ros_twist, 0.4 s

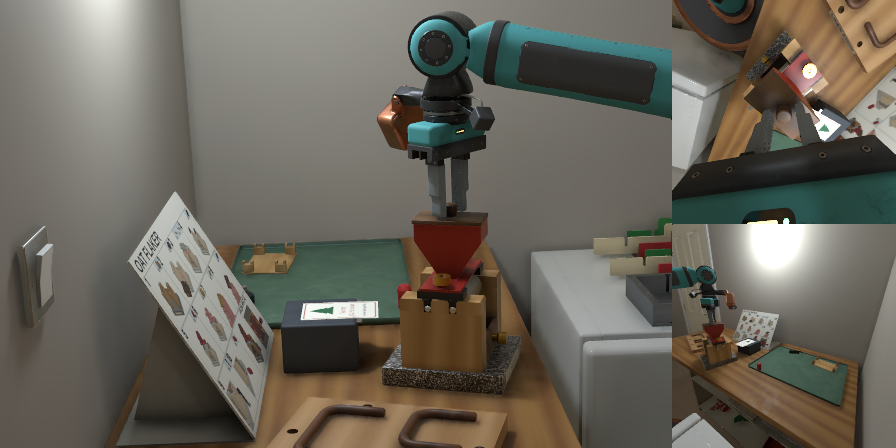R 476 -141 246, -1 0 -100, 71 70 -1, 31. Base. Camera 557 1390 616, 5 -97 -25, -100 -4 -5

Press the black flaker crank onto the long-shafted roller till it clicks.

twist: {linear: {x: 0.017, y: -0.015, z: 0.098}, angular: {x: -0.02, y: -0.01, z: -0.02}}
gripper: {position: 0.031}
cmd_vel: {linear: {x: 0.000, y: 0.000}, angular: {z: 0.000}}
